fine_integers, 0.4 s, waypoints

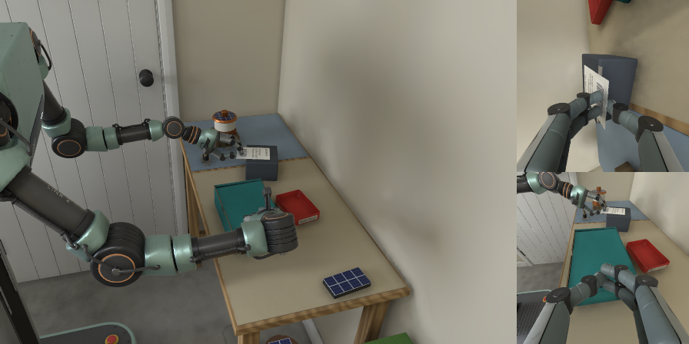R 613 -129 134, 11 85 -51, 99 -10 5, 0, tips 0 -3 143, 12 5 146, -12 6 146. L 660 278 79, 89 -18 -42, -40 12 -91, 2, tips 0 10 146, 12 -8 148, -12 -9 147. Base. Camera 335 -926 836, 26 79 -56, 96 -29 4
61308,-12873,13425,-16740,-15618,-10001,0,0,-349,14310,1152,537,14568,-1151,564,14568,66004,27781,7861,-13488,17181,-10599,158,0,1010,14567,1152,-795,14763,-1152,-920,14675,0,0,0

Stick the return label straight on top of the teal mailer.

61325,-12883,13408,-16731,-15611,-10011,35,0,-411,14331,1151,456,14579,-1152,463,14567,66080,27811,9927,-13501,17188,-10594,0,0,296,14230,1152,-46,14399,-1152,-426,14440,0,-2,0
